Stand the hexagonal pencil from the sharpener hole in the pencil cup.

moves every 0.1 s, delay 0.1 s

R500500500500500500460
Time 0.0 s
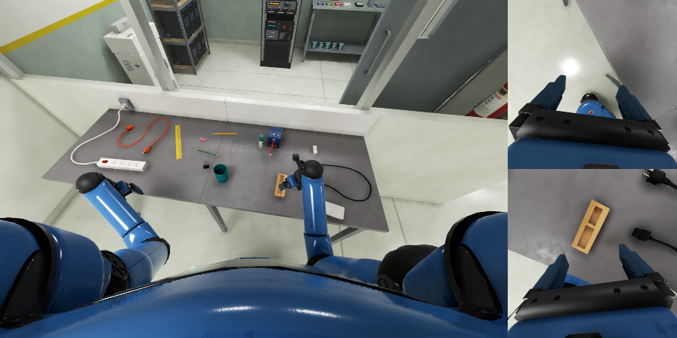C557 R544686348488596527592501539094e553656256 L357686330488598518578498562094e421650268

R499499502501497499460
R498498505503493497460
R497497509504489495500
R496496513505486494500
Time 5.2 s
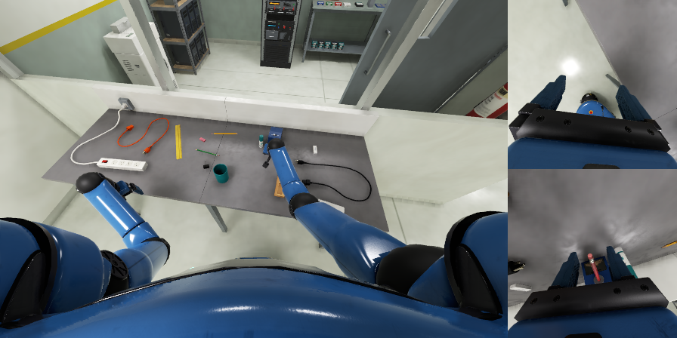C557 R525701407499587550404485525052e542637300 L357686330488598518578498562094e421650268

R500500500500500500460
R500500500500500500460
R500500500500500500460
R500499500500500500471
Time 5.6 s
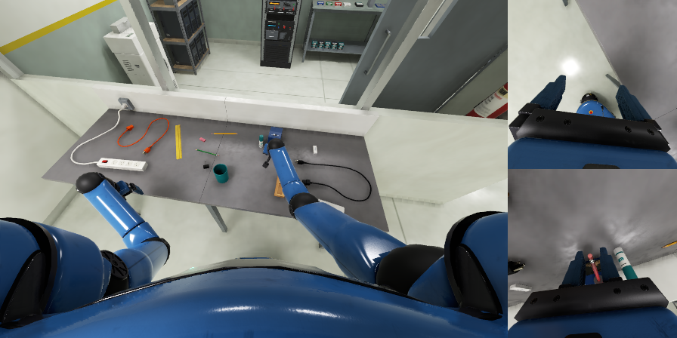C557 R525701407499587550404485525022e542637300 L357686330488598518578498562094e421650268

hold
hold
hold
hold
R499500495
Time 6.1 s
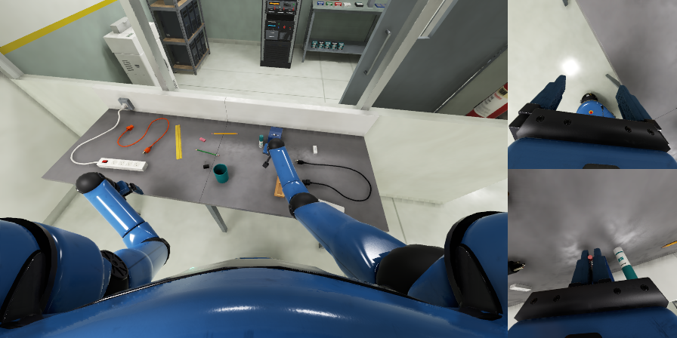C557 R525701407499587550404485525009e542637301 L357686330488598518578498562094e421650268

R498500489
R496500482
R494500476
R493493475
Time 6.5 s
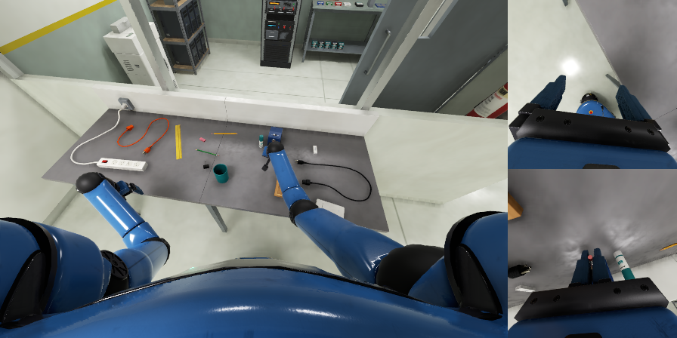C557 R523701401499587550404485525009e542641296 L357686330488598518578498562094e421650267

R494481479
R497469486
R498461493
R493463497499503504500
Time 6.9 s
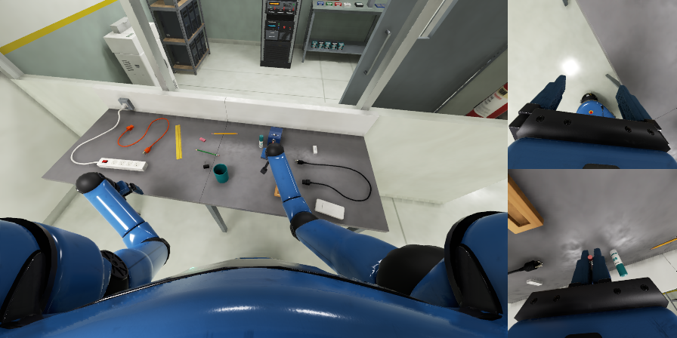C557 R521691393499586550404485524009e542646287 L357686330488598518578498562094e421650268

R485471496497507510500
R480477494496508514500
R477479493496509515500
R477480493496510514500
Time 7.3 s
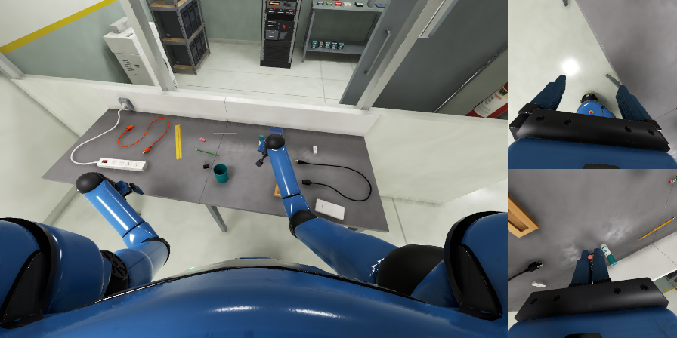C557 R514679391490588547411471535009e541645288 L357686330488598518578498562094e421650267

R477482492495510514500
R476484492494509515500
R475485492494509515500
R475485492493509514500
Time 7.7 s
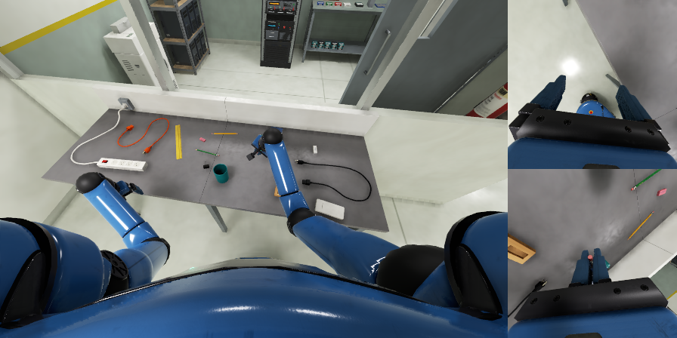C557 R504671388477587543426456550009e540644290 L357686330488598518578498562094e421650268

R475486491493509514500
R475488491493509514500
R475489491492509513500
R475489491491509513500
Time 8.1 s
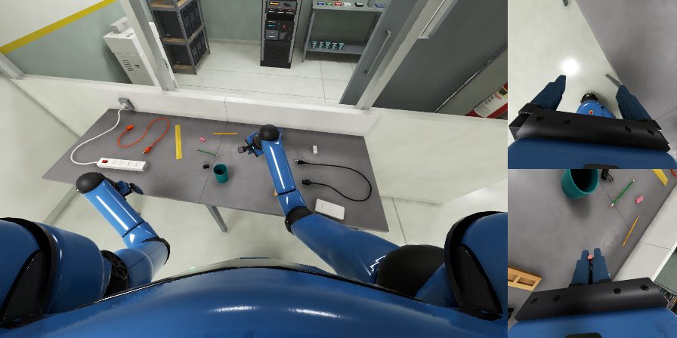C557 R492665384465586537444448565009e538643291 L357686330488598518578498562094e421650268

R475490491491509513500
R475491491491509513500
R476492491490508512500
R477493492490508512500
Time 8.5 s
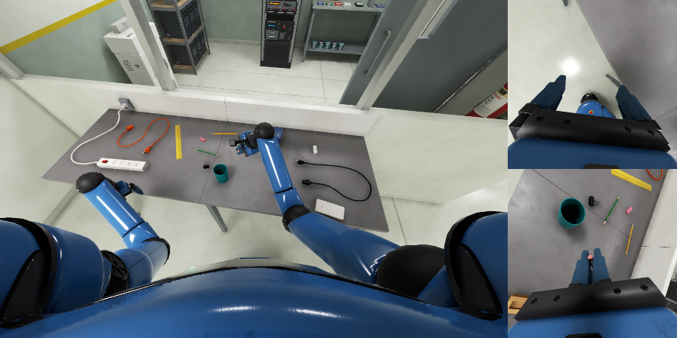C557 R481661380453582531465450579009e536642292 L357686330488598518578498562094e421650268

R476493492489509512500
R477493491489508512500
R478494492489508512500
R479494492488508511500
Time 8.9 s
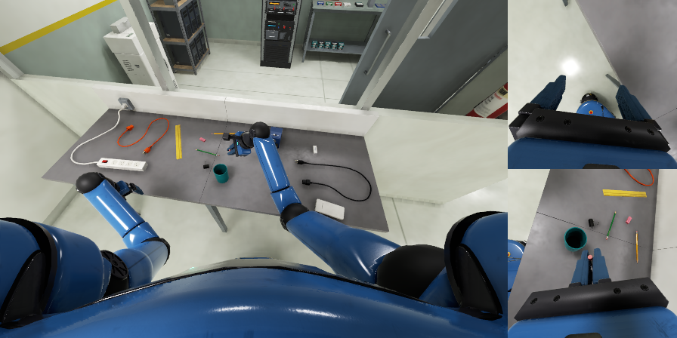C557 R471658376442577525484459590009e534641293 L357686330488598518578498562094e421650268

R479494492488507510500
R480495492488507510500
R481496493487507511500
R482496493486507510500
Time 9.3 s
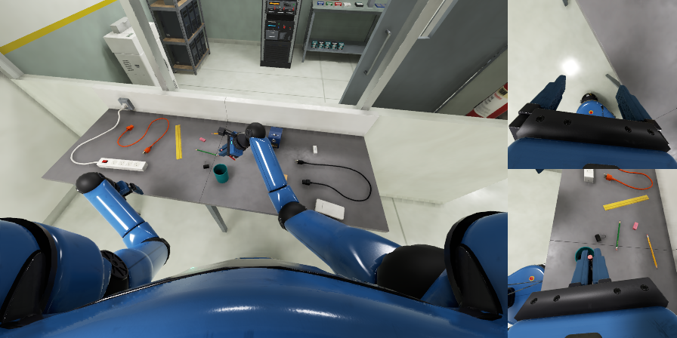C557 R461656373432571518501476597009e532640293 L357686330488598518578498562094e421650268

R484495493486506510500
R487496494488505508500
R491496497491504506500
R494497498495502504500
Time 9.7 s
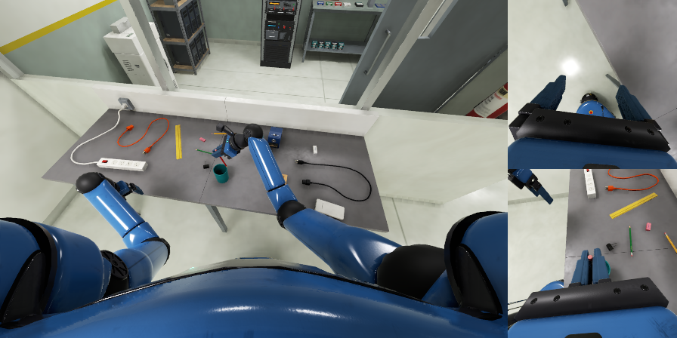C557 R455654370424565511511497599009e531639294 L357686330488598518578498562094e421650268

R498499499498501502500
hold
hold
R499500501
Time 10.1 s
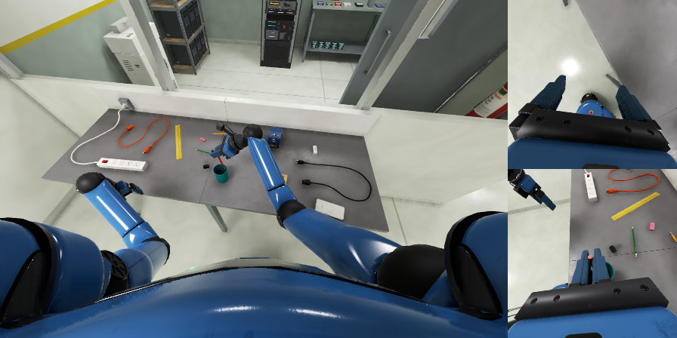C557 R454654370423563510513500599009e531639294 L357686330488598518578498562094e421650268

R491501505
R483504509
R481516510501500499500
R485529508
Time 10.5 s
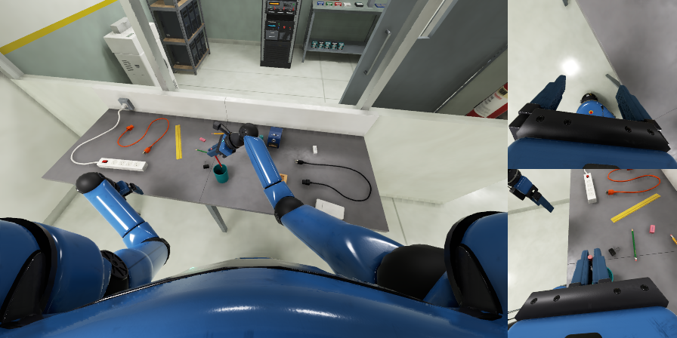C557 R449656373423563510513500599009e529637297 L357686330488598518578498562094e420650268

R492535504
R497535501
R498532499
R498528499
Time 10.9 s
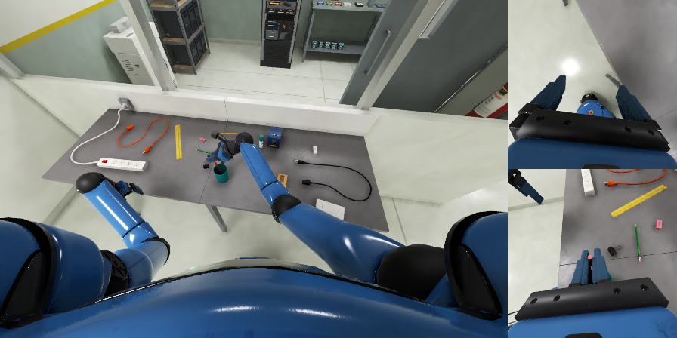C557 R445671375423563510512500599009e527636297 L357686330488598518578498562094e421650268

R497525500
R496521500
R497516500
R499510500
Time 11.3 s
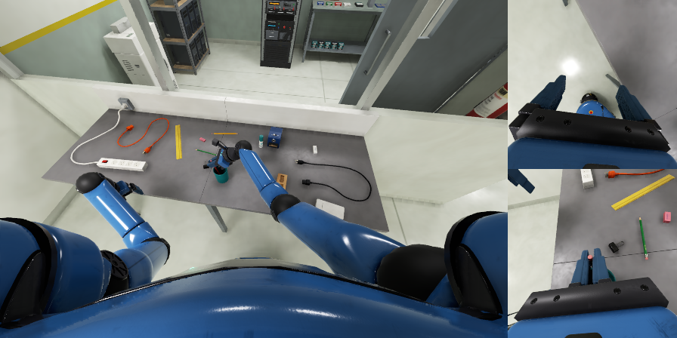C557 R444681374423563510513500599009e526635298 L357686330488598518578498562094e421650268

R500504500
R500501500
hold
hold
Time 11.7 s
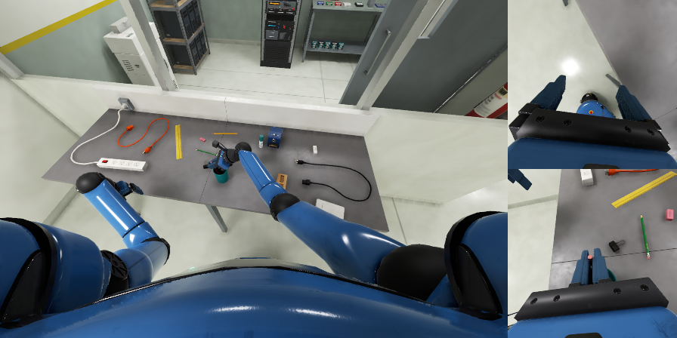C557 R443683375423563510513499599009e525634299 L357686330488598518578498562094e420650268

R500500500500500500540
R500500500500500500540
R501499500500500500540
R501499500500500500540
R500500500500500500540
R500500500500500500530
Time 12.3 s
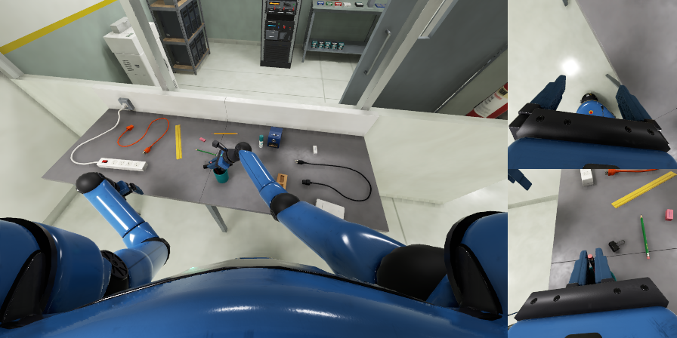C557 R443683375423563510513499599022e525634299 L357686330488598518578498562094e421650268

hold
hold
R501498499
R508489498
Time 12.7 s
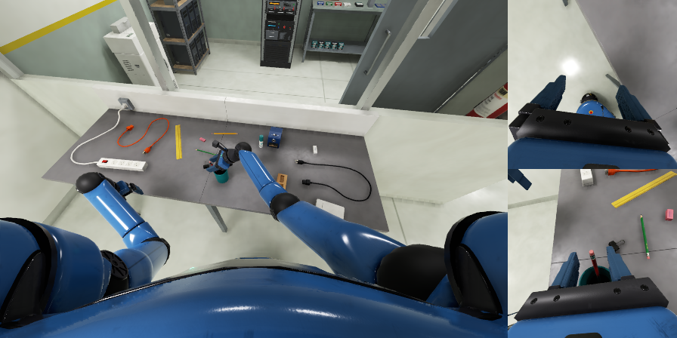C557 R443683375423563510513500599052e525634299 L357686330488598518578498562094e421650268

R516479498
R521469497
R523460497
R521456497
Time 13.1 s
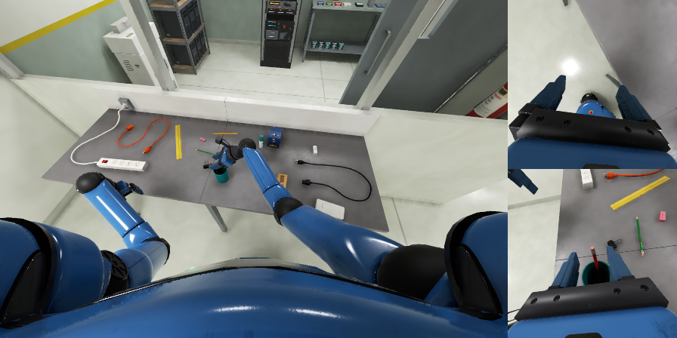C557 R449675374423563510513499599052e529638296 L357686330488598518578498562094e421650268

R518457497
R513465498
R508474499
R504486500
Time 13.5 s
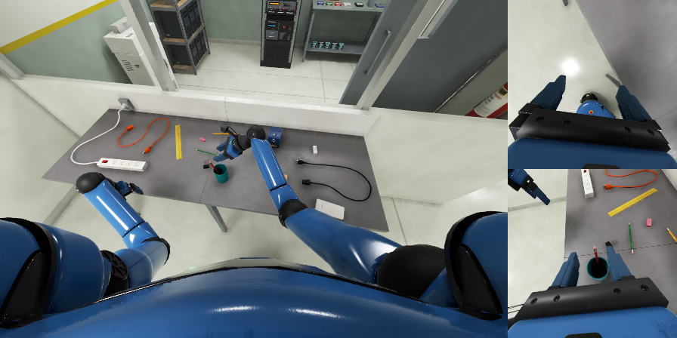C557 R458657373423563511513499599052e532639295 L357686330488598518578498562094e420650268

R502495500
hold
hold
hold
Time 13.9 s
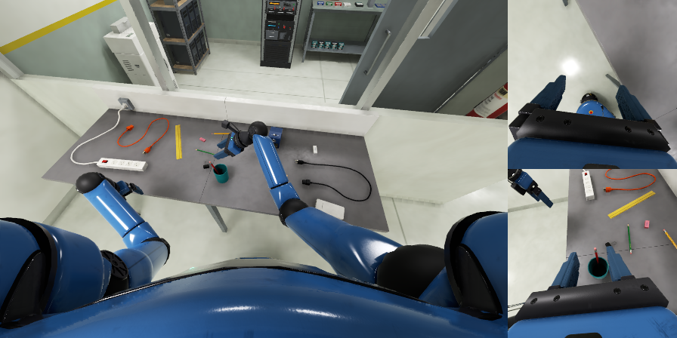C557 R459653373423563510513499599052e533639296 L357686330488598518578498562094e421650268

hold
hold
hold
hold
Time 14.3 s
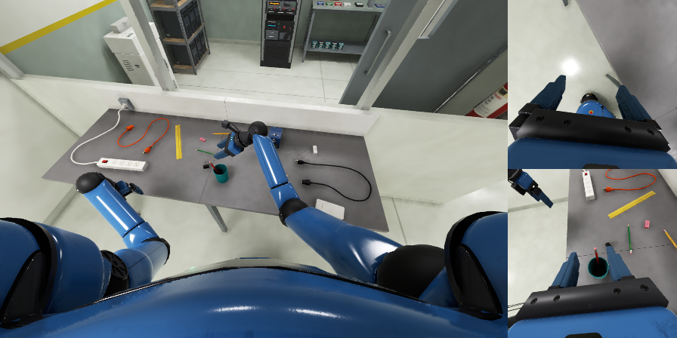C557 R459653373423563510513499599052e533639296 L357686330488598518578498562094e421650268

hold
hold
hold
hold
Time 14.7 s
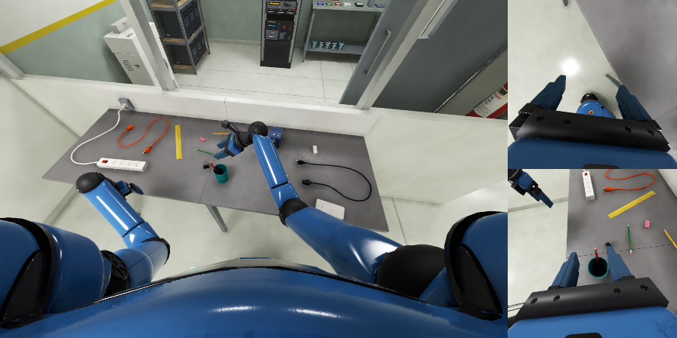C557 R459653373423563510513499599052e533639296 L357686330488598518578498562094e421650268

done
